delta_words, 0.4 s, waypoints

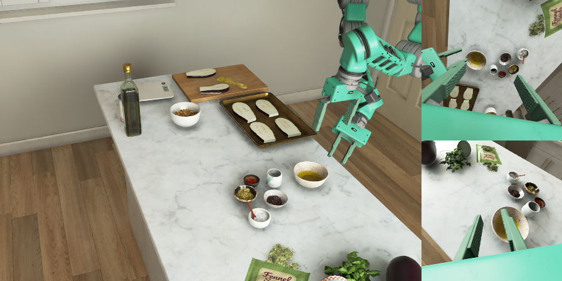R 423 846 1191, -50 57 -65, -86 -38 33, 37. L 358 654 1103, -13 99 4, -89 -9 -45, 104. Base. Camera 960, 1 55 84, 100 -2 0

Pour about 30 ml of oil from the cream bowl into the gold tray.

R right 4 near 12 tipaway 1 ccw 2 tipright 1 L right 0 tipaway 0 B500500500
